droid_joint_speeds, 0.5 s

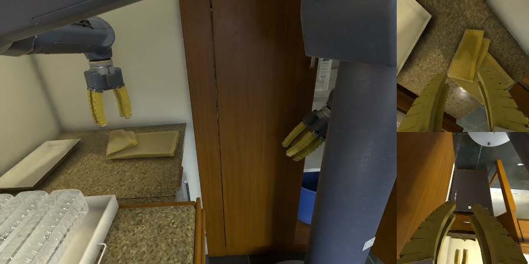R joints -30 12 -31 132 37 -79 -11, 214 4 210, 30 57 -77, -88 47 0, 31. L joints 38 78 -52 113 106 -102 -90, 429 518 380, -2 5 -100, 42 -91 -5, 63. Camera -290 501 639, 84 -30 -45, -38 -92 -9

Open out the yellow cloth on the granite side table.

[0.00, 0.00, 0.00, 0.00, 0.00, 0.00, 0.00, 0.72, -0.13, -0.18, -0.06, -0.02, -0.29, 0.07, -0.38, 0.43]
